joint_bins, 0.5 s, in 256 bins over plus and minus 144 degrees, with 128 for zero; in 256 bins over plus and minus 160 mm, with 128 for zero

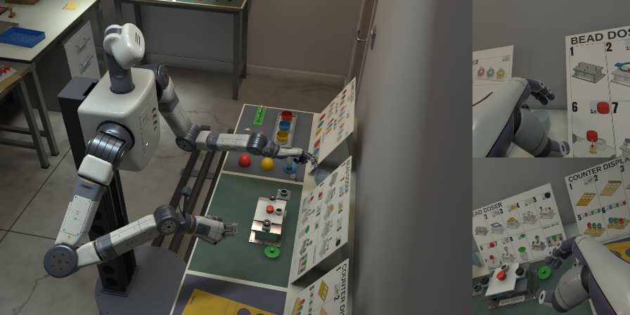R joints -20 48 5 137 39 -44 77, 443 -214 211, 31 75 -59, 92 -38 0, 41, tips 15 19 124, 24 75 126, 6 75 125, -10 41 65, -21 39 60. L joints 15 12 -15 96 -10 -39 58, 679 178 136, 61 -32 -73, -78 -43 -46, 71, tips 15 -4 125, 24 -90 125, 6 -90 125, -10 -40 66, -22 -39 59. Torso joints 759. Base. Camera 667 -1271 1405, -14 75 -64, 98 19 2

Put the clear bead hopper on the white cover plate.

128 128 128 128 128 128 128 108 128 128 128 128 128 128 128 128 128 128 128 128 128 128 128 129 126 129 124 114 126 153 189 128 128 128 128 128 128 128 128 128 128 128 128 128 128 128 128 128 128 128
